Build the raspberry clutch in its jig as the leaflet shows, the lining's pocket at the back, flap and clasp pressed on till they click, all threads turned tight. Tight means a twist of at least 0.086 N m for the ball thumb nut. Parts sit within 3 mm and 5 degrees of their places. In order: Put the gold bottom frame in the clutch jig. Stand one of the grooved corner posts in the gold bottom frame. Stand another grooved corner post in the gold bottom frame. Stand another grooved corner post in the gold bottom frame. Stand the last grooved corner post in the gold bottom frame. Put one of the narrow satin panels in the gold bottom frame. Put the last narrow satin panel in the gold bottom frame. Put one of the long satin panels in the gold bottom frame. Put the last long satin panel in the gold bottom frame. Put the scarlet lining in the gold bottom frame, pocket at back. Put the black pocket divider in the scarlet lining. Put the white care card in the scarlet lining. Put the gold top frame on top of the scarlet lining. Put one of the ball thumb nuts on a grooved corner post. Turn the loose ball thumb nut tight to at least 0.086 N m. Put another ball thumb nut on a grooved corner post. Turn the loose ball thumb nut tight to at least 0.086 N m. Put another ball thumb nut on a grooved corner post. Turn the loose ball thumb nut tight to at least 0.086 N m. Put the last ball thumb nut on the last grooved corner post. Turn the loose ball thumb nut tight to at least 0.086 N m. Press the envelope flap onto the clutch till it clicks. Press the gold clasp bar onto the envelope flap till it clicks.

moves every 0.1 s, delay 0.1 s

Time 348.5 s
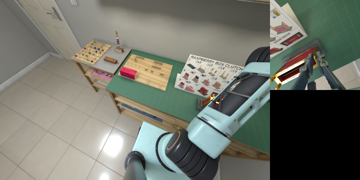C559 R686646312500600500575500434013e602548304

R500500500500526501500
R500500500500524500500
R500500500500519500500
R500500500500513500500
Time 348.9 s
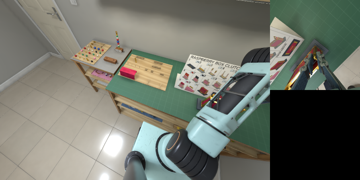C559 R686646312500600500547500412014e602550306

R500500500500509500500
R499500500500508500500
R499500500500509500500
R500500500500509501500
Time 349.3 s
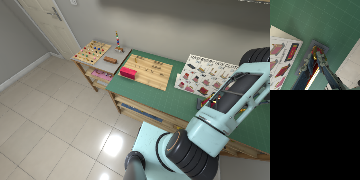C559 R686646312500600500532500405013e602551307

hold
R500500500500502500500
hold
hold
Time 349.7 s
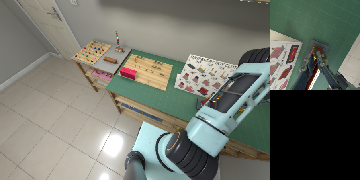C559 R686646312500600500524500403013e602551307

R500500500500508500500
R500500500500514500500
R500500500500511500500
hold
